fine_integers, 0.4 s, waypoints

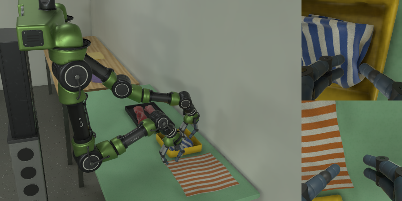R 519 -173 108, 0 0 -100, -100 6 0, 36, tips 0 -27 146, 12 26 147, -12 26 147. L 727 75 57, -15 0 -99, 99 1 -15, 23, tips 0 21 145, 12 -20 147, -12 -19 147. Base. Camera -27 -1323 1014, 32 85 -43, 94 -34 3
51948,-17319,10774,21590,-22821,36,3584,0,-2709,14572,1151,2593,14686,-1152,2575,14684,72668,7511,5662,-21320,-21611,1607,2316,0,2080,14537,1152,-1953,14690,-1151,-1937,14692,0,0,0

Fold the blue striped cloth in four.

51948,-17297,10776,21740,-22655,6,3596,0,-2584,14562,1151,2522,14677,-1151,2590,14679,72212,7719,7788,-21315,-21614,1613,2915,0,2383,14536,1152,-2256,14690,-1152,-2240,14692,-1,-31,-1
